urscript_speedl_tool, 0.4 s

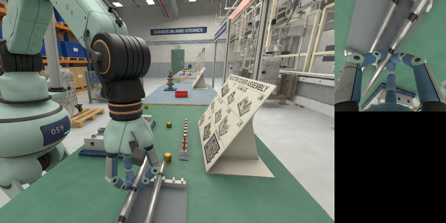R -77 241 273, 0 100 -1, -99 0 13, 7, tips 0 -19 146, 6 6 141, -5 6 141. Base. Camera 1120, 0 29 96, 100 2 0

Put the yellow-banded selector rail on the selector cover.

speedl(in_tool([-0.046, 0.283, -0.073, 0.00, 0.01, 0.00]), a=5)
rq_move(255)
set_thumb([0.000, 0.000, 0.000])
set_index([0.000, 0.000, 0.000])
set_middle([0.000, 0.000, 0.000])
set_base([0.000, 0.000, 0.000])
